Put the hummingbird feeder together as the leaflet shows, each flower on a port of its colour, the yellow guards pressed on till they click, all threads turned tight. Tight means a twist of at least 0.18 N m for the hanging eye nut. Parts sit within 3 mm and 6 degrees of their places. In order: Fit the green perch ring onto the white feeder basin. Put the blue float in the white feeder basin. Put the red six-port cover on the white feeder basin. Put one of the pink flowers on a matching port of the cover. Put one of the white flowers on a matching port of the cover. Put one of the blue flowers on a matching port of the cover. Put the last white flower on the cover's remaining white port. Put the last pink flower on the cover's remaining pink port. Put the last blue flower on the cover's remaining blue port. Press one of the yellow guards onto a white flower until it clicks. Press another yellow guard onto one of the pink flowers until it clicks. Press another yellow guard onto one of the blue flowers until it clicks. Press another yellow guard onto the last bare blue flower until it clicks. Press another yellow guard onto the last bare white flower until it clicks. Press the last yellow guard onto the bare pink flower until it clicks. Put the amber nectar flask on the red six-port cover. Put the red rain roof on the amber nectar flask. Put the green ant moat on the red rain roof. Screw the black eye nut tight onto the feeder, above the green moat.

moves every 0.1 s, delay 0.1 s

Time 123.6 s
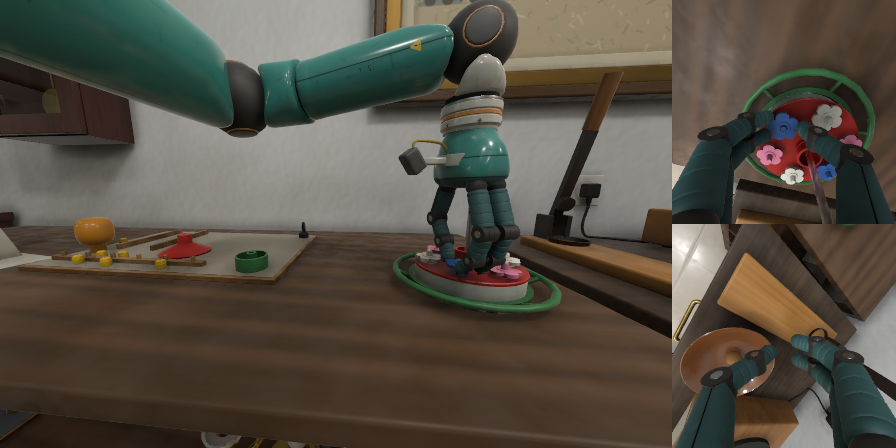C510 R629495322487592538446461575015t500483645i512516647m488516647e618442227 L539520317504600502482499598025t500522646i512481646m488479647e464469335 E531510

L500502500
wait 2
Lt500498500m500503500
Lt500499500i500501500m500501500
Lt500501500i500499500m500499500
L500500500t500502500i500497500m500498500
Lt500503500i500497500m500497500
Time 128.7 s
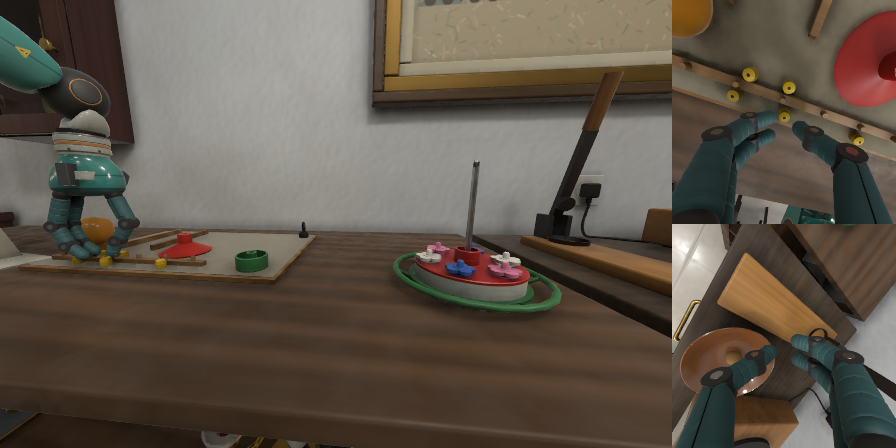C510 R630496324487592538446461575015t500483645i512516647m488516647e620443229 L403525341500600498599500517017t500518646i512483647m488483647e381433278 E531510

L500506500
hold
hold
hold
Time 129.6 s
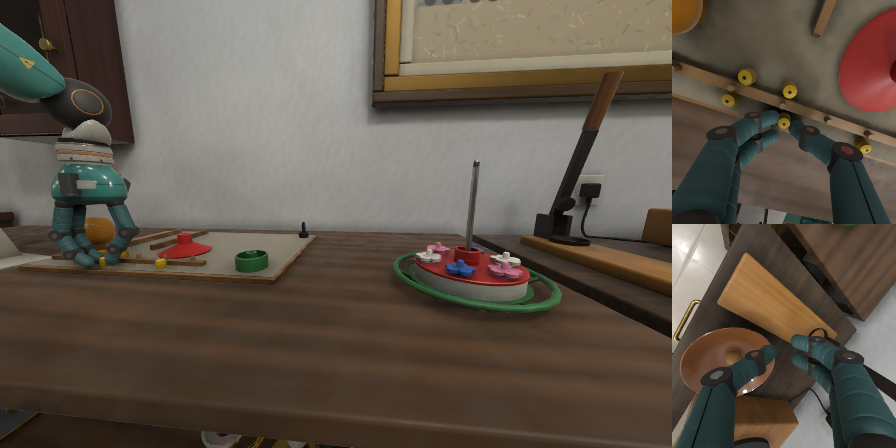C510 R630496324487592538446461575015t500483645i512516647m488516647e620443229 L403528341500600499599500517009t500514646i512487647m488488647e381434280 E531510

L500498500t500484492i500513494m500511495
L501492500m500510496
L504486499500499500500t500488494i500514494
L516485497500497500500t500491496i500515494
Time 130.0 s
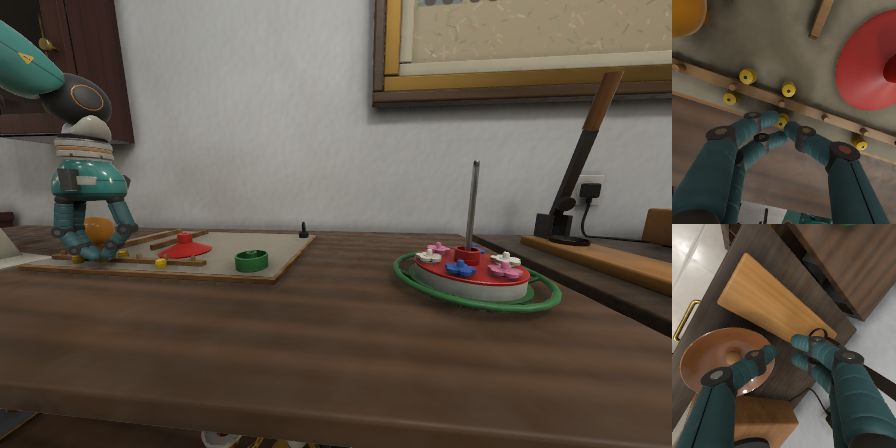C510 R630496324487592538446461575015t500483645i512516647m488516647e620443229 L404525341500600499599500517000t500508643i512486647m488497642e381433279 E531510

L530486496500495500500t500492497m500501500e499501500
L543489495500493500500t500493497
L553491496500491500500
L558494497500490500500t500493497i500513495m500500501
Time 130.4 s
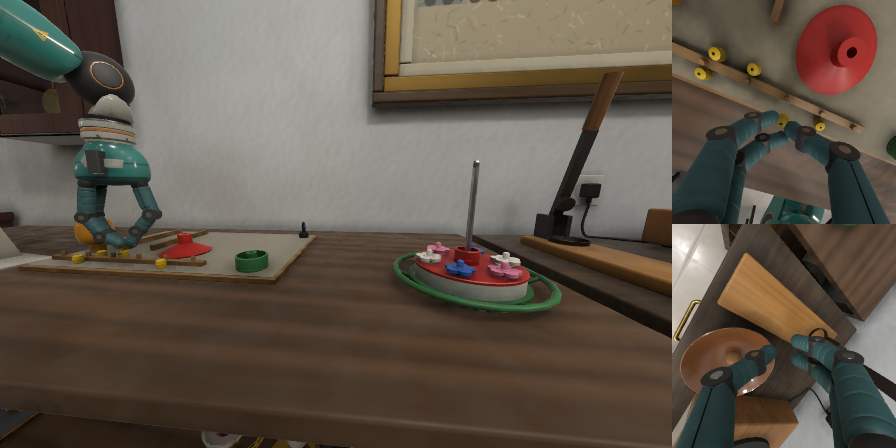C510 R629495322487592538446461575015t500483645i512516647m488516647e618442227 L417519338500600499597500526000t500509644i512487647m488498643e380432278 E531510

L559496498500491500500t500494498i500512496m500499501
L559497498500491500500i500511496
L560498497500490500500t500495498i500510496m500498500
L559498497500490500500t500496499i500509497m500497501
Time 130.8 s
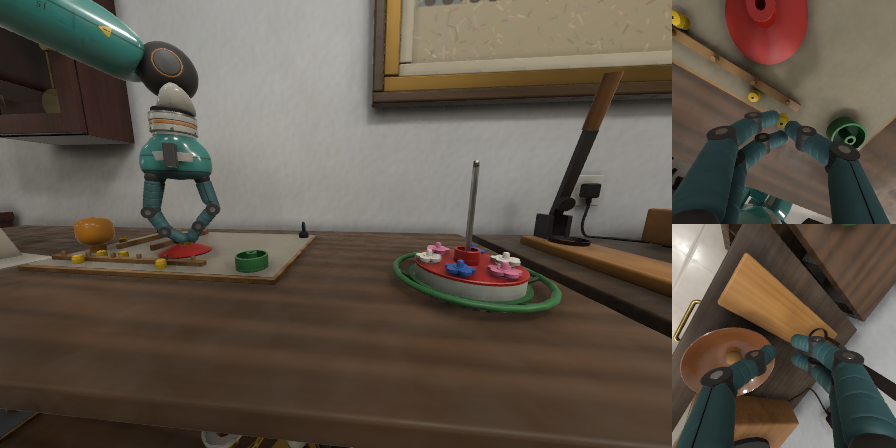C510 R629495322487592538446461575015t500483645i512516647m488516647e618442227 L443517337500600499592500539000t500509644i512487647m488497643e384437292 E531510

L559498497500490500500t500497499i500508497m500497501
L559498496500490499500t500498499m500497501
L559498495500490499500i500507497e539529545
L559499495500490500500t500498499m500498501e546524542
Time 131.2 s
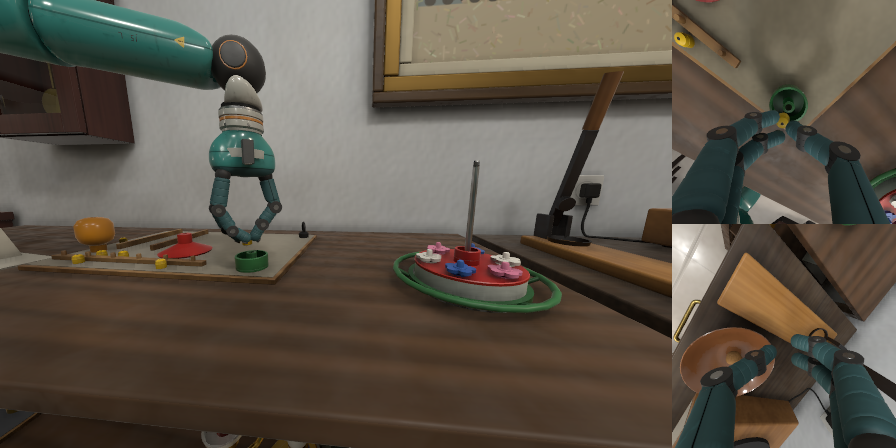C510 R630496324487592538446461575015t500483645i512516647m488516647e620443229 L470517336500600499585500552003t500511645i512487647m488494644e396452314 E531510

L560499495500491500500t500497498i500508497e552522538
L560499494500491500500t500495498i500508497m500501500e556522533
L560498494500490499500t500494498i500509497
L559498493500490499500t500492497m500503499
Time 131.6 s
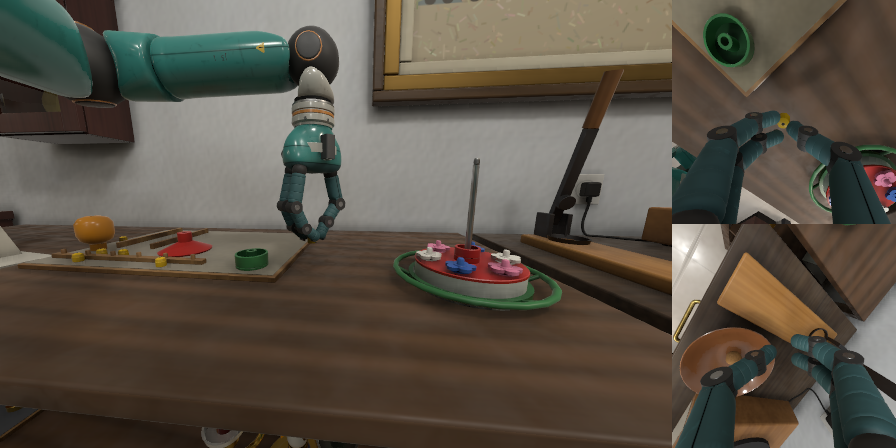C510 R630495324487592538446461575015t500483645i512516647m488516647e620442229 L496515334500600499577501563004t500511645i512488646m488493645e418461331 E531510

L559498493501490500500i500510496
L558499493501491500500
L555499494500492499500t500495498i500509497m500499500
L546500495500493499500t500496499i500508497
